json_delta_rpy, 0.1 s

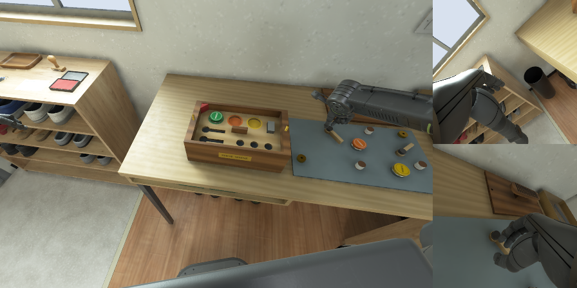R 528 -489 961, -4 5 -100, 48 -88 -6, 17, tips 13 26 103, 20 56 105, 5 55 104, -8 34 55, -18 33 49. L 500 479 1091, 0 0 -100, -97 26 0, 81, tips 13 10 103, 18 -89 104, 3 -90 105, -11 -90 102, -24 -88 86. Base. Head -9 54. Camera 125 -11 1495, 57 -9 -81, -15 -99 0

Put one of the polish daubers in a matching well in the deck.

{"right": {"position": {"x": -0.6, "y": -9.8, "z": -8.0}, "rotation": {"roll": 0.0, "pitch": 0.1, "yaw": -1.8}, "grip": 0.25, "thumb": {"thumb_x": -0.6, "thumb_y": -5.1, "thumb_z": 0.6}, "index": {"index_x": 0.0, "index_y": 2.7, "index_z": -0.2}, "middle": {"middle_x": 0.0, "middle_y": 3.4, "middle_z": 0.6}, "little": {"little_x": -0.9, "little_y": 0.2, "little_z": 1.1}}}
